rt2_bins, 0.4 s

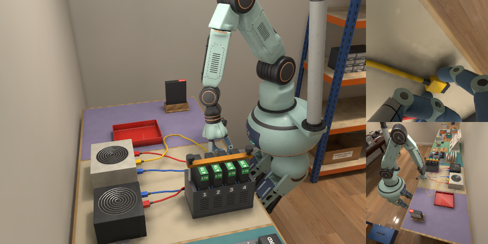R 266 193 13, -8 26 -96, -30 91 27, 36, tips 0 29 102, 21 12 147, -21 12 147. Base. Camera 602 1166 757, -17 -85 -49, -98 21 -2

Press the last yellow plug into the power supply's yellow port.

0 127 128 127 128 128 128 236 128 128 128 117 122 122 138 122 123 128 128 128
